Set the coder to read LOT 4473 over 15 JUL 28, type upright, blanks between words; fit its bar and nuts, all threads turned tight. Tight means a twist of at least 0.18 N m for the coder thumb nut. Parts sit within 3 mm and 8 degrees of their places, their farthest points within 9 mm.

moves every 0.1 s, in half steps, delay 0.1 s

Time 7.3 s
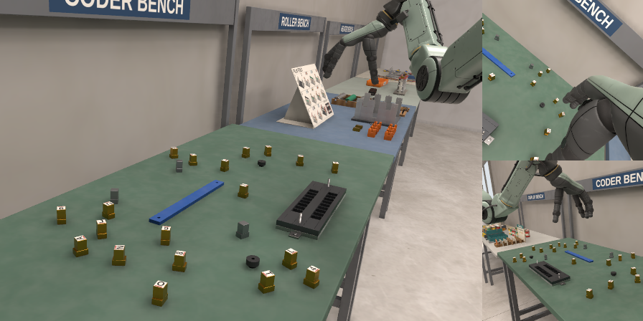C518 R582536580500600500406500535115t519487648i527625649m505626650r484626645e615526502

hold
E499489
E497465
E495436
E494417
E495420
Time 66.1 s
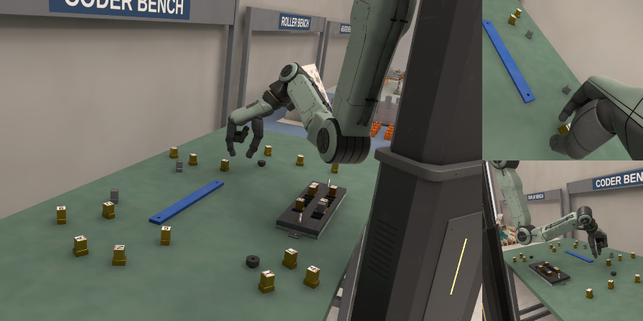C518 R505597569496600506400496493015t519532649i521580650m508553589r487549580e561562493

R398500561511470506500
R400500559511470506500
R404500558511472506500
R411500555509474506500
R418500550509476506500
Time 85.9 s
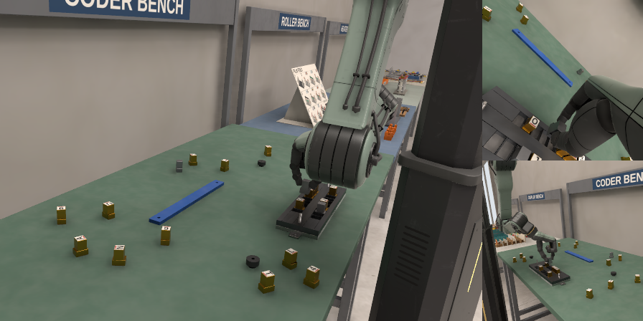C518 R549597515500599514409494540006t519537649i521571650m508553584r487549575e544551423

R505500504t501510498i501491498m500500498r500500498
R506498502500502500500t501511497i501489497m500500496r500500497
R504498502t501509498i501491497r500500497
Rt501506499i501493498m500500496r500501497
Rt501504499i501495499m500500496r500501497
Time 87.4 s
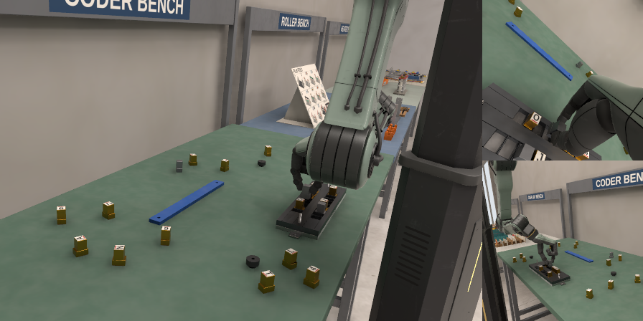C518 R550601516501599511411496546005t519538649i521571650m508553585r487549575e545551422

R500518500t500502499i500497499
R500518500t500501500i500499500m500500501
R500514500t500501500i500501500
R500508500t501500500
Rt500499500i500501500
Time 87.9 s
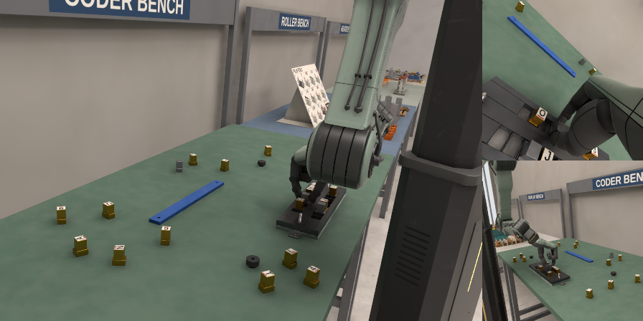C518 R550606516501599511411496546006t519537649i521572651m508553584r487549574e545551422

Ri500501500
hold
Rt500498500
R500500500t500494500i499504500
Rt500491500i499507500m500500502r500500503
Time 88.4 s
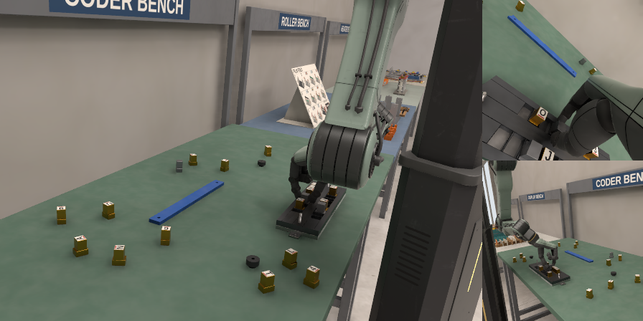C518 R550606516501599511411496546007t519537649i521573651m508553584r487549574e545551422

R500498500m500499504r500499504
R500496500t501495500m500499504r500499504
R500490500t501500500m500500503r500500503
R502482501t500504500
R503468510500492500500i500500499
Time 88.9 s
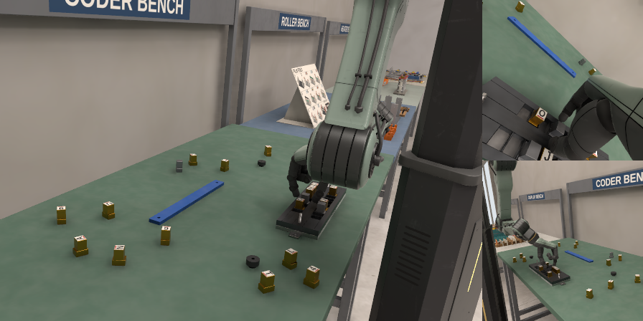C518 R550605516501599511411496546019t520528649i520580651m508552588r487548578e545551422

R504456523500480500500m500500501
R505466545500470500500
R503486566499464502500
R492498583499468502500
R476500601502482501500
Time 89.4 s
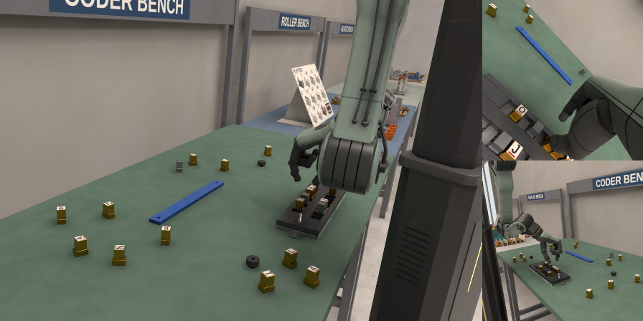C518 R551598526499599511404496527015t520532649i521580650m508552590r487549579e553559437

R455498605501500503500
R438498600501518503500
R425500588502530501500
R416500574504536502500
R412498562506538502500
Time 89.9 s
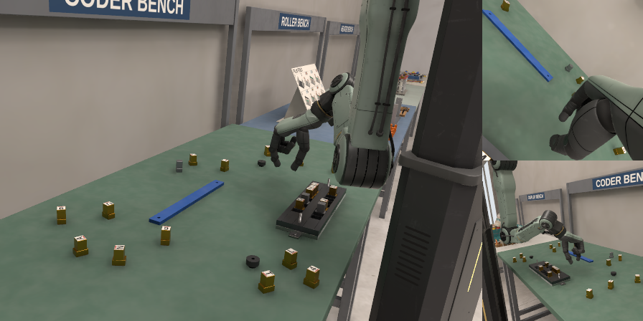C518 R538598553500599511405496531015t520532649i521580650m508553590r487549579e565564459

R412498551504540502500
R414500543503540503500
R413500534505538504500
R411500527504538502500
R409500521504540502500
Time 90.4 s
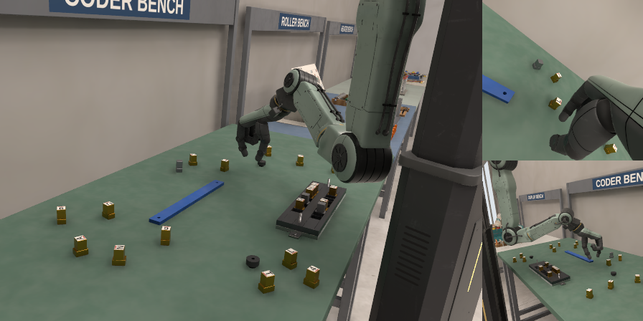C518 R514598567504599511422496562015t520532649i521580650m508553590r487549579e566564467

R408500514504540502500
R407500510504540502500
R407500505502540501500
R404500502502540501500
R402500497502540501500
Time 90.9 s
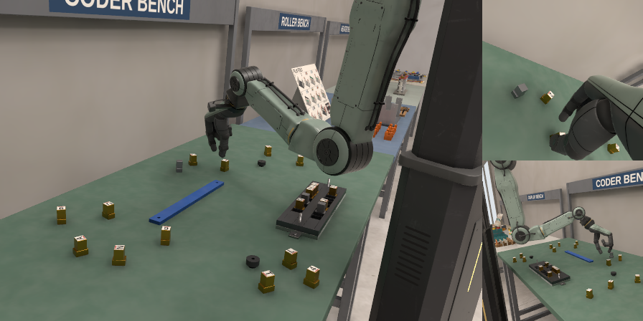C518 R486598571509599510454495589015t520532649i521580650m508553590r487549579e554563481

R408504493501538503500
R420512489501532503500
R440522489502524501500
R460524492500516500500
R483514495
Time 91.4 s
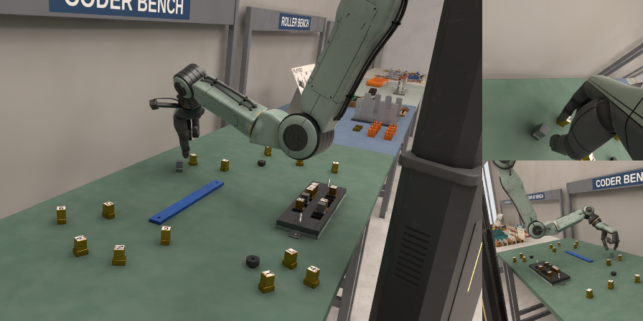C518 R465601569511599509482493598015t520532649i521580650m508553590r487549579e539559487

hold
hold
hold
R502518501500498500500t500503500i500499500
R503534499500494500500t500505500i500497501
